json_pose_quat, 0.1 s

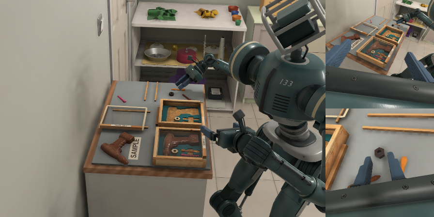R 117 -632 61, 79 -15 -60, -19 -98 0, 32. L 433 97 319, -14 -96 -25, -98 17 -10, 110. Base. Camera 1155 932 1032, -44 -74 -51, -87 50 3
{"right": {"position": [0.117, -0.632, 0.061], "rotation": [0.044, 0.889, -0.084, 0.447], "gripper": 0.032}, "left": {"position": [0.433, 0.097, 0.319], "rotation": [0.440, 0.486, -0.625, 0.424], "gripper": 0.110}, "base": [0.000, 0.000, 0.000]}

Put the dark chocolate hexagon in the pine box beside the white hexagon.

{"right": {"position": [0.137, -0.634, 0.058], "rotation": [0.059, 0.886, -0.115, 0.446], "gripper": 0.036}}
